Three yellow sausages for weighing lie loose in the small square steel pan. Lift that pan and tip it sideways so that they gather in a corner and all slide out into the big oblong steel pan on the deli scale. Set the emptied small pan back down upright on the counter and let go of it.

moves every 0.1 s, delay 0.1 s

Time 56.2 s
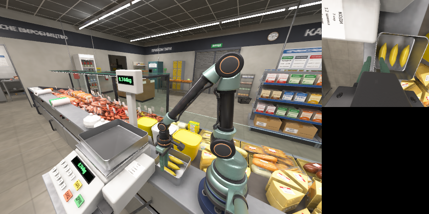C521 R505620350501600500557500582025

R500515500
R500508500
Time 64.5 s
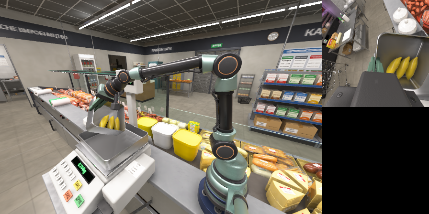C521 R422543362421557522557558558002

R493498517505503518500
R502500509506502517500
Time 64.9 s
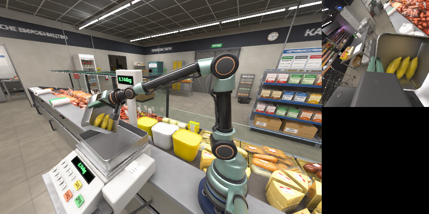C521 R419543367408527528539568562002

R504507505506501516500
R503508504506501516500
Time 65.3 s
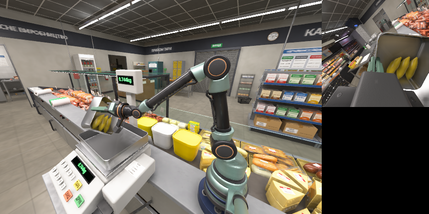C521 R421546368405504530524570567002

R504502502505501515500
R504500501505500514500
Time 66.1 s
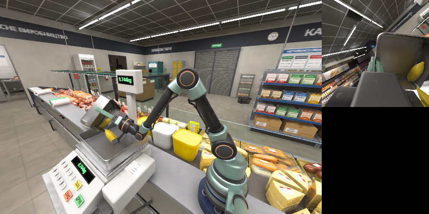C521 R425545369413460529495564576002

R502496499
hold
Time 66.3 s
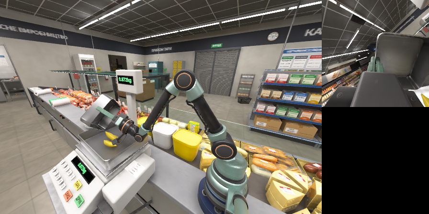C521 R426544369414457528493563577002

R500499499500500501500
R500500499
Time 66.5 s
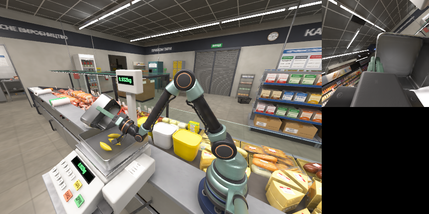C521 R426544368414457528493564577002

hold
hold
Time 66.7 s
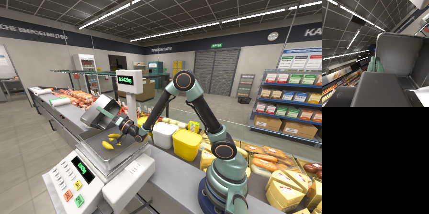C521 R426544368415456528493564577002

hold
R500499499501500501500
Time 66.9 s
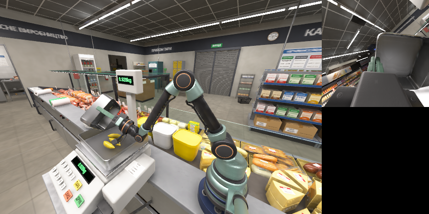C521 R426544368415456528493564577002

hold
R499499499
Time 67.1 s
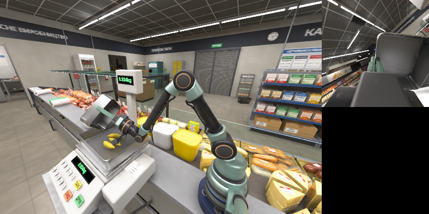C521 R426544368415456528493563577002

hold
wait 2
R499497497499499496500
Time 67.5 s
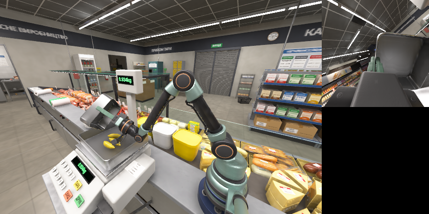C521 R426544368415456528493563577002

R497494495498499492500
R497492493497499488500
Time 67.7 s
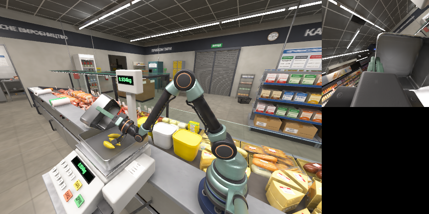C521 R426543368413461528495565576002

R498492491497499485500
R500492490497498484500
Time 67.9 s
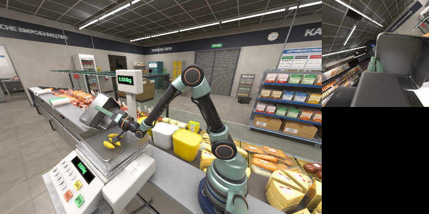C521 R425542367410468529500567574002

R502494489497498484500
R505496488497498483500
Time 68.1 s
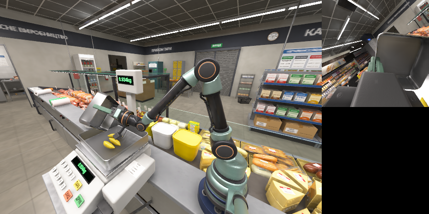C521 R425540364405484528510569572002

R507498488497498483500
R510499487498498483500
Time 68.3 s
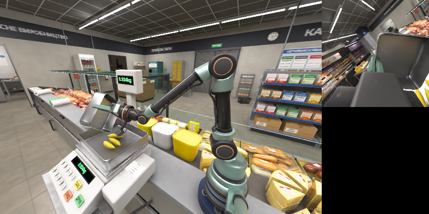C521 R427540362404498527518569570002

R512500487499498483500
R514501488499498483500
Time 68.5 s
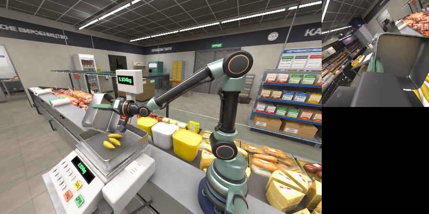C521 R429540359404512526527567569002

R515503488499498483500
R518504488499497483500
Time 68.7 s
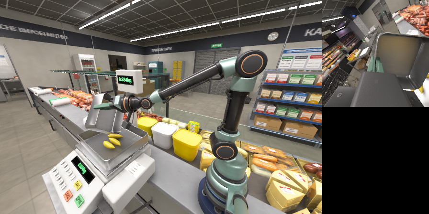C521 R433540356406525524535564568002

R520505488500497483500
R521506489500497483500
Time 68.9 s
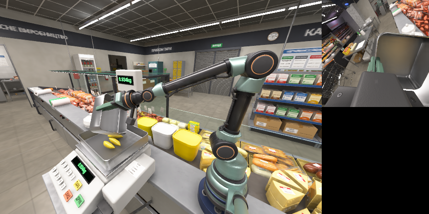C521 R437541354410538522542560569002

R523506490500497482500
R525508491501497482500
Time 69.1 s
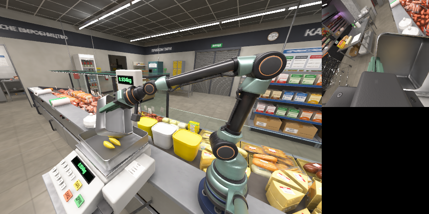C521 R442543351416550519548554569002

R527509492501496483500
R529510493501496483500
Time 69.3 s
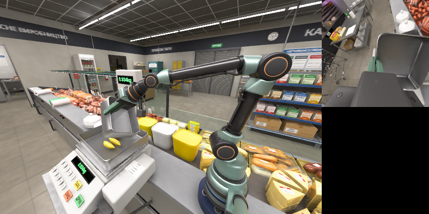C521 R446544350421559518552548570002

R530511494501496482500
R532512495501496482500
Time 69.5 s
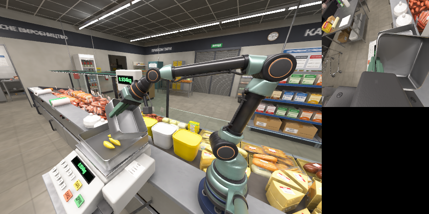C521 R454547348431571515556539573002

R534514496501495482500
R536515498501495482500
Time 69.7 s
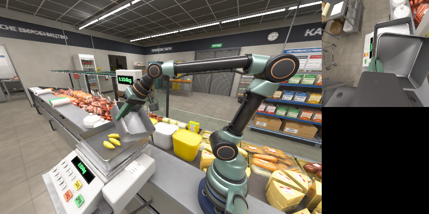C521 R460549346438578514558533574002

R538517500501495482500
R540520502500496482500
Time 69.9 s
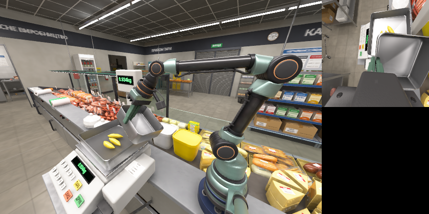C521 R469553345452587511559523577002

R543523504500496482500
R545526507499496482500
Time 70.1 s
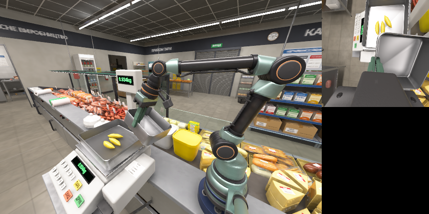C521 R478557345463592510559515579002

R545531509498497482500
R542536511498498484500
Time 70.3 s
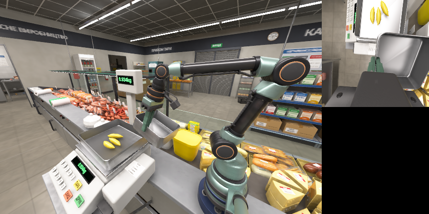C521 R486562346472596508559510580002

R538540513497499486500
R531544513497500488500
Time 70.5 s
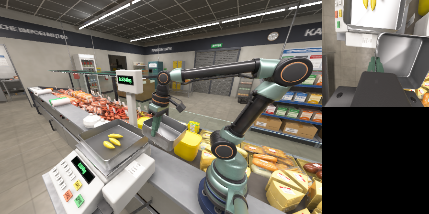C521 R497572348486599505558504581002

R524547511497501491500
R514550508498501494500
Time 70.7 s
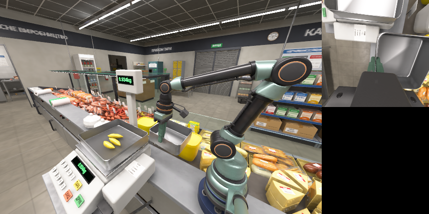C521 R503582350494600503558501581002

R506551506499501496500
R502551503
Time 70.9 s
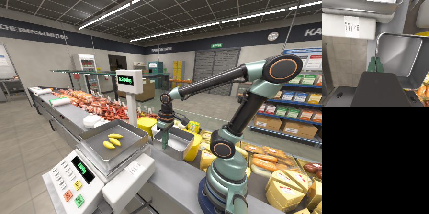C521 R505591352497600501559500581002

R500551500
R499548499
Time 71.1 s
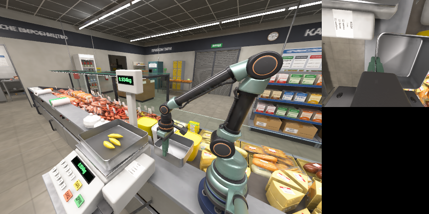C521 R506605352499600500559500581002

R499543498500499500500
R499533498
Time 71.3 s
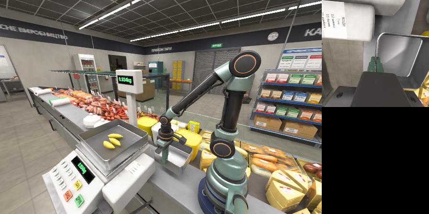C521 R506616352499600500559500581002

R499524499
R499516499
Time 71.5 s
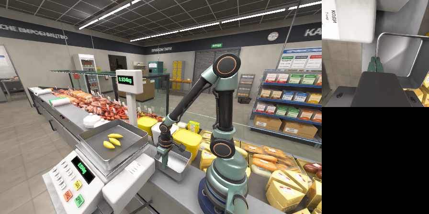C521 R505621352499600500558500581002

R499511499500499500500
hold
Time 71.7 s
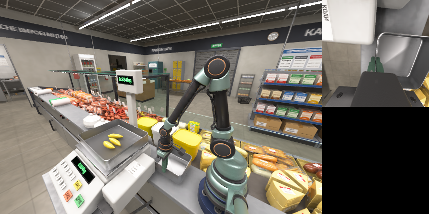C521 R505626351499600500558500581002

R500501500
hold
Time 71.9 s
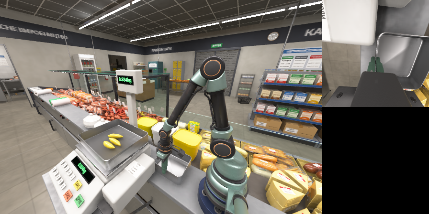C521 R505627351500600500558500582002

hold
R500500500500500500518
hold
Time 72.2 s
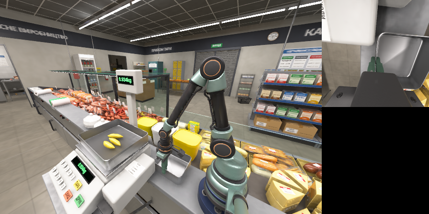C521 R505627351500600500558500582002

hold
R500500500500500500500
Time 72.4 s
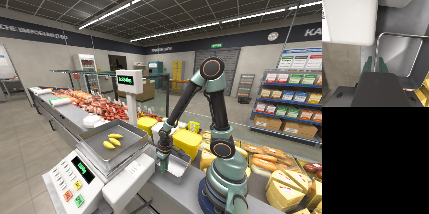C521 R505627351500600500558500582020

R500495500500500500520
R500486500
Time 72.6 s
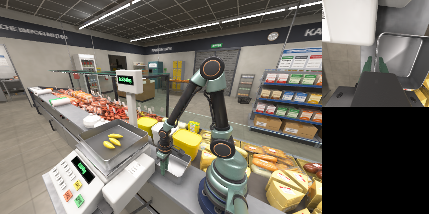C521 R505626351500600500558500582040

R500475500500500500517
R500466500
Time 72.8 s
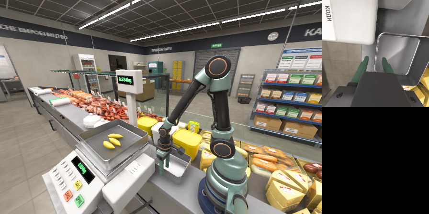C521 R505621351500600500558500582057

R500460500500500500520
R500457500
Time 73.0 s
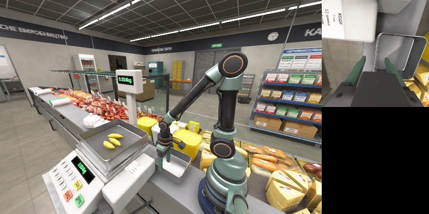C521 R505614351500600500558500582072

R500458500
R500462500
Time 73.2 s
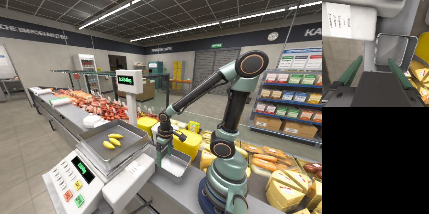C521 R505602351499600500558500582077

R500470500
R500478500
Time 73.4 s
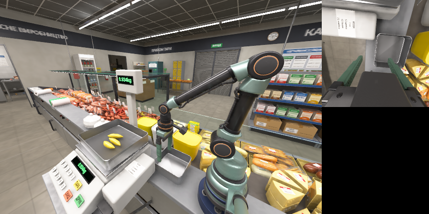C521 R505595351499600500558500582077

R500487500
R500495500
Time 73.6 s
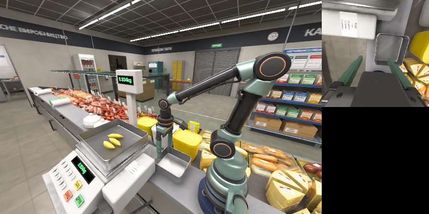C521 R505592351500600500558500582077

R500499500
hold
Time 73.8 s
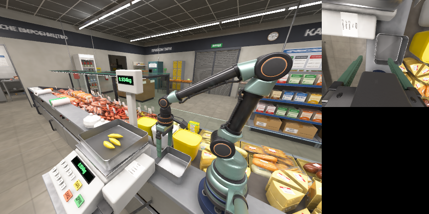C521 R505592351500600500558500582077

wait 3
R500500501
hold
hold
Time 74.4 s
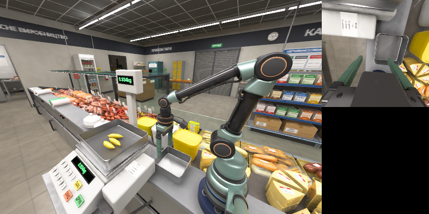C521 R505592352500600500558500582077

hold
hold
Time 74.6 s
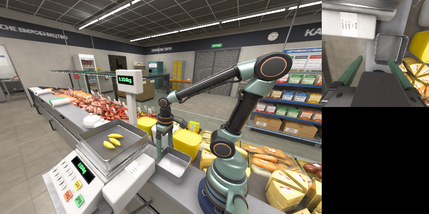C521 R505592352500600500558500582077

hold
hold
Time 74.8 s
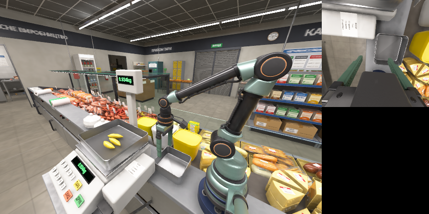C521 R505592352500600500558500582077

hold
hold
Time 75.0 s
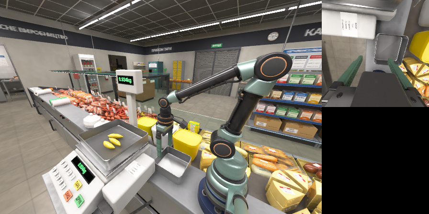C521 R505592352500600500558500582077

done
